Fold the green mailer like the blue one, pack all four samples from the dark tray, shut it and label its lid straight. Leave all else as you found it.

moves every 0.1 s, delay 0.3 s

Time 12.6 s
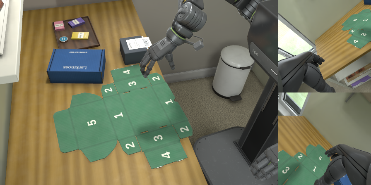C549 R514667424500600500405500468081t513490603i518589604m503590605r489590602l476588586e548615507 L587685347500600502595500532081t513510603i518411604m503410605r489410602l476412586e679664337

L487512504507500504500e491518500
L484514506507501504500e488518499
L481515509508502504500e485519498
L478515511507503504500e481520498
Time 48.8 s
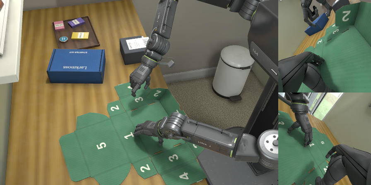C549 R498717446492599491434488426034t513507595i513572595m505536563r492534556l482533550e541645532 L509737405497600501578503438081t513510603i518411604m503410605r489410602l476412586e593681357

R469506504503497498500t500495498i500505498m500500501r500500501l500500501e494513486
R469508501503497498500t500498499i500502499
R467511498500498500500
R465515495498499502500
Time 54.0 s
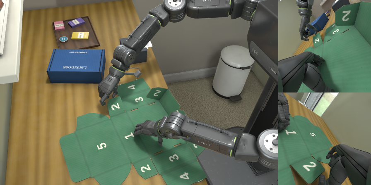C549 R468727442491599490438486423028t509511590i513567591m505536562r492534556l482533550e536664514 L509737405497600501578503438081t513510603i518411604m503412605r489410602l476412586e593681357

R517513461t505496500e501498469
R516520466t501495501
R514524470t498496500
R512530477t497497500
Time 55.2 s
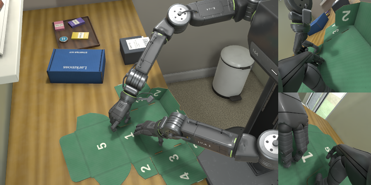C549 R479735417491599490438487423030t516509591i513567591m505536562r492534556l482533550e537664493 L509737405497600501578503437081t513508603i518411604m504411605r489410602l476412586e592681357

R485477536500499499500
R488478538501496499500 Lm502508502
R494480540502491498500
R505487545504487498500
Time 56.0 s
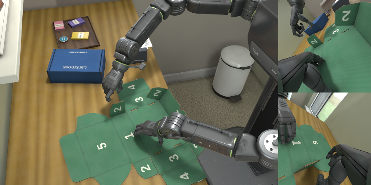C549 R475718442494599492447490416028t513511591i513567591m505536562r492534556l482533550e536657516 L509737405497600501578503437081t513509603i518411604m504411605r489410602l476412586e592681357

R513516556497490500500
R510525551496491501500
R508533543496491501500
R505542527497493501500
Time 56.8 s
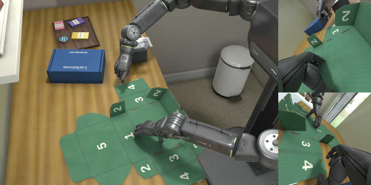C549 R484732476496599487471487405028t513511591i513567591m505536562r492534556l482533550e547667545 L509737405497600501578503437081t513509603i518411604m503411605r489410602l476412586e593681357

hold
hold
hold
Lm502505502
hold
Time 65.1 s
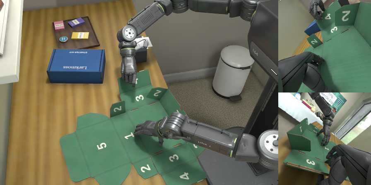C549 R494720461507598482506481402029t513511591i513567591m505536562r492534555l482533550e542667536 L509737405497600501578503437081t513508603i518411604m503410605r489410602l476412586e593681357

R519490461500494500500t501500500e493494477
R519497460e494499477 Lm502501502
R519502459e495502477
R519510459t502503499e495504475
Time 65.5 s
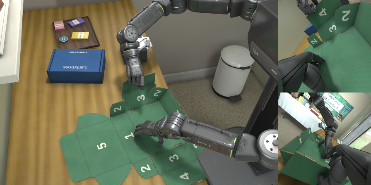C549 R500712448510598484520482404029t512511591i513567591m505536562r492534556l482533550e539664529 L509737405497600501578502437081t513508603i518411604m504410605r489410602l476412586e592681357

R518515462t502504499e497507477
R512511475e498505484
R504504491 Lt502499501
R493492515499502500500 Lm502502502
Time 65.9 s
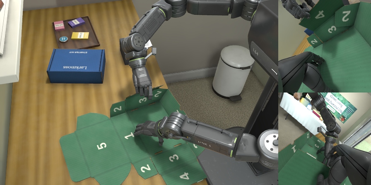C549 R507711433511598485524483404029t513511591i513567591m505536562r492534556l482533550e537663520 L509737405497600501578503437081t513508603i518411604m504410605r489410602l476412586e592681357

R483484533500504500500
R477485546500506500500
R474491551500508500500t499499500e507496533
R473497553500510499500e508496532
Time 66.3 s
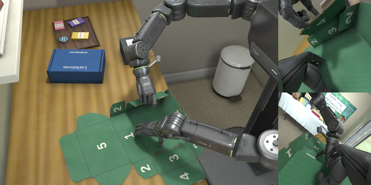C549 R509713428511598484522482404027t514513590i513567591m505536562r492534556l482533550e537664518 L509737405497600501578503437081t513508603i518411604m504410605r489410602l476412586e592681357

R473497551500511499500e510495531
R478488541500512500500
R483478529501514500500t500499500 Lt502498500
R491476514502516501500
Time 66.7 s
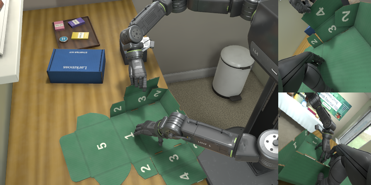C549 R502708444509598483515482403027t514512590i513567591m505536562r492534555l482533550e540662530 L509737405497600501578503437081t513508603i518411604m504410605r489410602l476412586e593681357

R498480504504518501500 Lm502501501
R503486497504519502500
R505488493504520502500
R508491490504520502500
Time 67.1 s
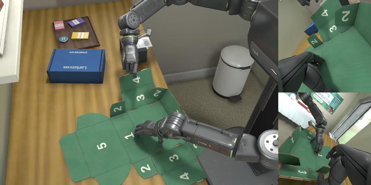C549 R494702458506598482496482402028t513511590i513567591m505536562r492534556l482533550e543658539 L509737405497600501578503437081t513508603i518411604m504410605r489410602l476412586e593681357

R511493486504521501500e502475499
R514495482504521501500
R516497480504519501500
R512498485502513501500
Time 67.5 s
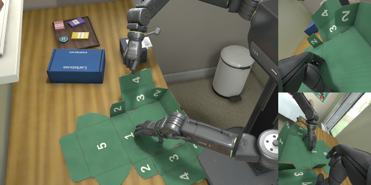C549 R496697457500599487472487405028t513511590i513567591m505536562r492534556l482533550e545651543 L509737405497600501578502437081t513508603i518411604m503410605r489410602l476412586e592681357

hold
R501500498500502500500
hold
hold
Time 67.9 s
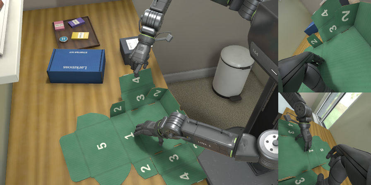C549 R500696451496600492452491413028t513511590i513567591m505536562r492534556l482533550e545643540 L509737405497600501578502437081t513508603i518411604m503410605r489410602l476412586e592681357

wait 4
Lm501502502
hold
hold
hold
Lm502502502
hold
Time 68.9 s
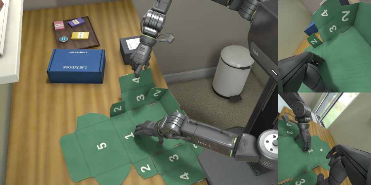C549 R501696450496600492450491414028t513511590i513567591m505536562r492534556l482533550e545642540 L509737405497600501578503437081t513508603i518411604m503410605r489410602l476412586e592681357

hold
Lt503498501
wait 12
Rt500498503i500503505m500500504r500500501
Rt502493510i501510512m499503519r500499513l501498505 Lm502501502
Rt499486513i502517513m498522537r498509534l500502524
Rt500482510i504517508m498543539r496537545l497523539
Rt501485504i504509502m499550524r497551534l494548533
Rt500492500i503504499m500530508r498547515l493551515
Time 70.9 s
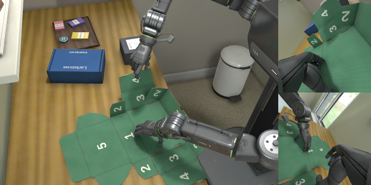C549 R501696450496600492450491414036t514507597i513575600m505536573r492532562l483531553e545642540 L509737405497600501578503437081t513508603i518411604m503410605r489410602l476412586e592681357

Rt499497499m500517499r501523501l497534499
Rr501512498l500514495 Lm502501501
Rr501506499l500507496
Rm500502500
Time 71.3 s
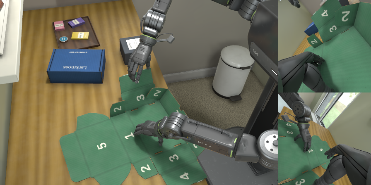C549 R501696450496600492450491414081t514490604i517586605m503584606r488582604l476578590e545642540 L509737405497600501578503437081t513508603i518411604m503410606r489410602l476412586e593681357

Rl499504498
R502501497500501500500 L504508502499499497500
R506502488501504499500 L506498505499495498500
R510503479502506499500 L510484504499491498500t503498500
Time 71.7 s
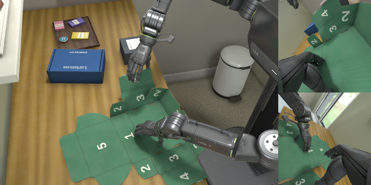C549 R501696450496600492450491414081t513490603i517586605m503589605r489590602l477585587e545642540 L509737405497600501578503437081t513508603i518411604m503410605r489410602l476412586e592681357

R513505475502508499500e492490476 L513468493500488500500
R516507475502509499500 L517455479501485503500t498503500m500500499
R516510477502509499500 L521452470502483505500m498499499
R513513479502509499500 L524456469503482505500e532480471
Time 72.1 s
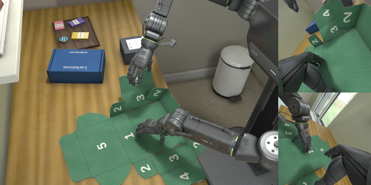C549 R502697445497600494445493417081t513490603i517586605m503589605r489590602l476588586e544641537 L511734406499600500582501443081t516506603i518411604m505411606r489410602l476412586e593680355

R510516481502509499500 L524463472503481505500t499501500
R508518484502509498500 L526472477502481505500t499501500
R507520487502509498500 L530483484502482504500
R506521490501508499500 L537494492501483503500
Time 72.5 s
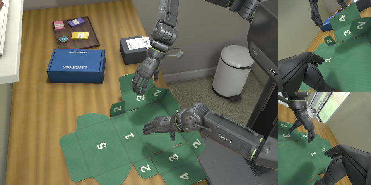C549 R507701437498600497436496423081t513490603i517586605m503589605r489590602l476588586e541639528 L518718395492600502592508462081t514510603i518411604m503410605r489410602l476412586e603673345

R506526492 L547502500501486501500
R504532494e495516486 L554507507500487500500
R504541495e495521486 L558511511500488500500
R503548497500500500500 L554515512500489500500
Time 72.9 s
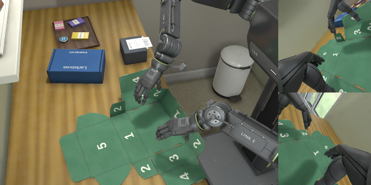C549 R509709432500600499428499431081t513490603i517586605m503589605r489590602l476588586e538642521 L529712389486599502598514485081t513510603i518411604m503410605r489410602l476412586e615670337

R503554498 L541520509500490499500
R502553499 L524527505500492499500
R501539500 L502537499500495499500
R501524501 L489541495
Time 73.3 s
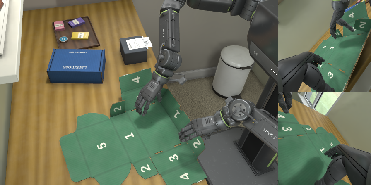C549 R510724430500600499427499431081t513490603i517586605m503589605r489590602l476588586e536649516 L549716392485599500599515500081t513510603i518411604m503410605r489410602l476412586e626673334

R500515501e500509495 L489529495
R501512501e500505496
hold
hold
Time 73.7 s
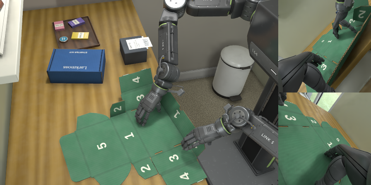C549 R510737429499600499427499431081t513490603i517586605m503589605r489590602l476588586e536660513 L549729391486599499599514506081t513511603i518411604m503410605r489410602l476412586e628679335

L498501500
Ri500503499m501501502
hold
Ri500504499
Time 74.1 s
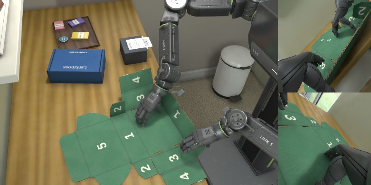C549 R510737429498600498427497431081t512489603i517587605m503589604r489590602l476588586e536660513 L549730391486599499599514506081t513511603i518411604m503410605r489410602l476412586e627681335

Rt501501501i500501500
R501511502m501502502 L498500499e497496500
Rt501502500
L498500499
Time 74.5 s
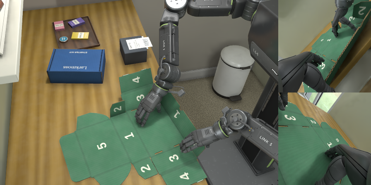C549 R510737429497600498427497431081t512489603i518590604m503589605r489590602l476588586e536660513 L549731391486599499599514506081t513511603i518411604m503410605r489410602l476412586e627681336

Rt501502500
Rt499502501m501503502
Rt498502501
Rt502501501
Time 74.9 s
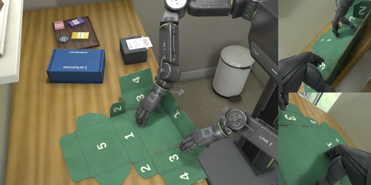C549 R510737429497600498427496431081t512489603i517588605m503589605r489590602l476588586e536660513 L549731391486599499599514506081t513511603i518411604m503410605r489410602l476412586e627680335

Rt503501500 Li499500500m500502500
Li498500500m500520498r500511501l500503502
Li496500500m501543484r500539494l501520506
Rt503502501m501503501 Li496500500m501547467r501552474l505547495
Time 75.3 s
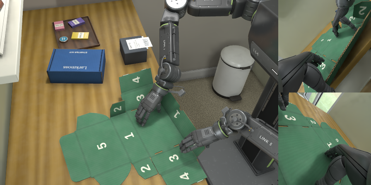C549 R510737429497600497427496432081t512490603i517588605m503589606r489590602l476588586e536660513 L549730391486599499599514506081t513511603i518411604m503410605r489410602l476412586e627680335

Rt503503501 Lm502533464r502543458l506552471
Rt503504501 Lm501514475r502521460l504535461
Rm501503500 Lm501503490l501511468
Rt503505501 Lm500502494
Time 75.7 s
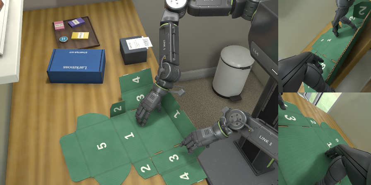C549 R510737429497600497427496431081t513489603i517588605m503589606r489590602l476588586e536660513 L549730391486599499599514506064t513511603i514411604m504456584r490455589l479445589e627680335

Rm501503500 Lm500500495r500499497
Rt503504500 Lr500500498l501499498
Rt503503500
hold
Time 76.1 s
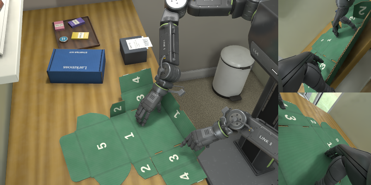C549 R510737429497600498427497431081t513490603i517588605m504590605r489590602l476588586e536660513 L549730391486599499599514506060t513511603i513412604m505464565r492467557l482468551e627680335

Rt504503500
Rt504504501
Rt503504501
Rm500501501
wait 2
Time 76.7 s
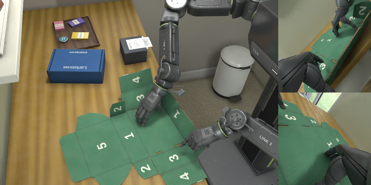C549 R510737429498600498427497431081t513489602i517588605m504590605r489590602l476588586e536660513 L549730391486599499599514506060t513511603i513412604m505463563r492466555l482467550e627680335

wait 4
Rm501501502
hold
hold
L490500495
L481499491
L470494488500501500500
L464489488500503500500
Rm500501501 L460489494500504500500
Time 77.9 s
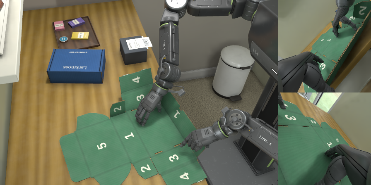C549 R510737429497600498427497431081t513490602i517588605m504590605r489590602l476588586e536660513 L548730390486599499599514506060t513511603i513412604m505463563r492466555l482467550e626680335

L458492501500504500500
L460495512500504500500
L464498521500503500500t500498501e465501517
Rm500500501 L472499530500503500500
